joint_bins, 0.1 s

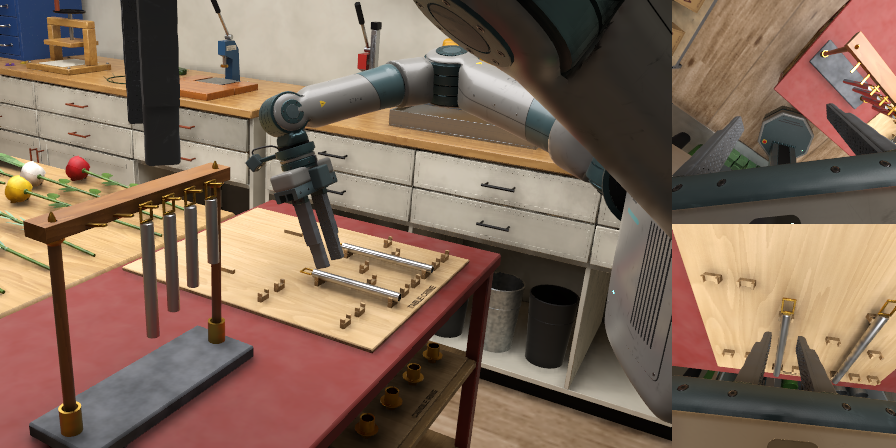R joints 106 59 -113 97 -63 91 -120, 513 -383 64, -35 17 -92, -43 -90 0, 38. L joints 133 27 -106 72 -56 106 -111, 620 205 418, 0 0 -100, 42 -91 0, 128. Torso joints 670. Base. Camera 431 755 550, 6 -94 -35, -100 -8 5

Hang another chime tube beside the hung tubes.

128 128 128 128 128 128 128 76 128 128 128 128 128 128 128 255 128 128 128 128
